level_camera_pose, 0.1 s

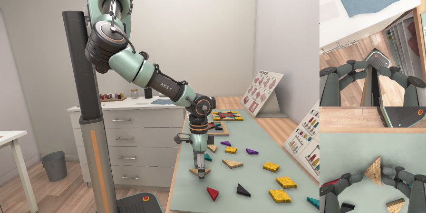R 108 371 548, 0 100 0, 14 0 99, 39, tips 0 -29 129, 12 28 131, -12 28 131. L -112 179 1360, 1 100 0, 81 -1 -58, 22, tips 0 20 130, 12 -19 131, -12 -19 130. Base. Camera 390, -2 24 97, 100 8 0
R527593387500600500514500599039t500500500i500500500m500500500 L472545590501600500581499442022t500500500i500500500m500500500 B500500500

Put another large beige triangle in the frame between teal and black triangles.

R527594387500600500514500599030t500505500i500495500m500495500
